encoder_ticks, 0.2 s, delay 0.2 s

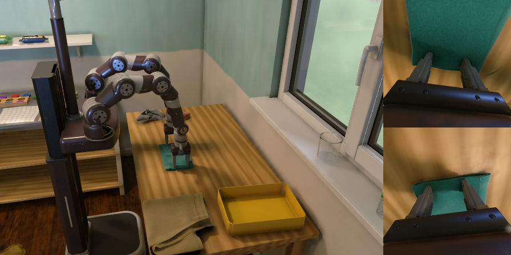R joints -12 52 31 81 1 16 -79, 445 -104 24, -1 1 -100, -100 0 1, 60. L joints -11 53 27 85 0 14 101, 444 113 24, 0 0 -100, -100 0 0, 59. Torso joints 743. Base. Camera 145 -1558 1074, 21 85 -49, 97 -23 1
1908,2639,2404,2969,2064,2231,1150,60,1921,2656,2359,3015,2052,2208,3196,59,743,0,0,2048

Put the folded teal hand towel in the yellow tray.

1908,2643,2403,2966,2064,2230,1150,50,1925,2662,2359,3010,2073,2210,3172,53,743,0,0,2048
